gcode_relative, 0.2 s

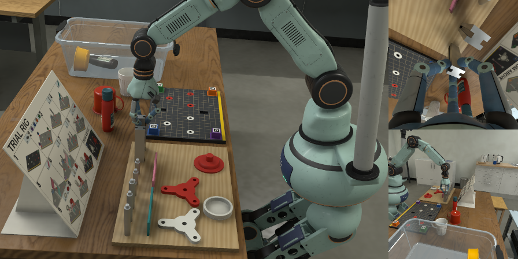R 516 -11 126, 0 0 -100, 100 0 0, 19, tips 0 -15 146, 16 9 146, -17 9 146. Base. Camera 416 1236 862, -5 -85 -52, -100 0 8

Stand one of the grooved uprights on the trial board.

G91 G1 X-0.1 Y0.1 Z3.6 A0.0 B0.0 C0.0 S4.1
M100 (thumb) 0.0 -2.2 0.3
M100 (index) 3.2 1.4 1.2
M100 (middle) -2.8 1.7 1.4
